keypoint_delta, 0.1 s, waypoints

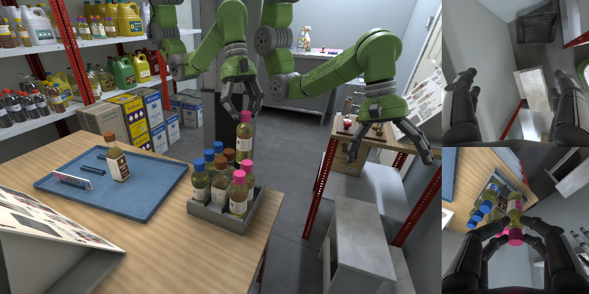R 59 235 561, 12 91 -40, 95 1 30, 14, tips 18 -15 147, 18 15 147, -18 20 145, -18 -19 145. L 399 300 444, 19 91 -38, -68 40 61, 126, tips 18 74 147, 18 -74 147, -18 -74 147, -18 74 147. Base. Camera 472, 0 52 86, 100 1 0

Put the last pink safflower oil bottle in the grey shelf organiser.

R511503476504499499496499495t500500499i500500500m500487495r500513495 L500500500 B500500500
